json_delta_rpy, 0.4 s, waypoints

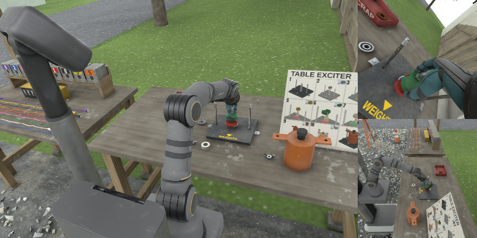R 593 -24 913, 0 0 -100, 100 2 0, 49, tips 13 7 105, 20 69 105, 5 69 105. Base. Camera -334 -270 1532, 73 41 -54, 41 -90 -13

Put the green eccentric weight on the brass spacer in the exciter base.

{"arm": {"position": {"x": -0.1, "y": -0.3, "z": -2.3}, "rotation": {"roll": 0.0, "pitch": -0.1, "yaw": -0.1}, "grip": 0.64, "thumb": {"thumb_x": -0.1, "thumb_y": -1.8, "thumb_z": -0.1}, "index": {"index_x": 0.1, "index_y": 1.8, "index_z": 0.1}, "middle": {"middle_x": 0.1, "middle_y": 1.8, "middle_z": 0.1}}, "base": {"forward": -0.4, "left": -0.2, "turn_left": 0.0}}
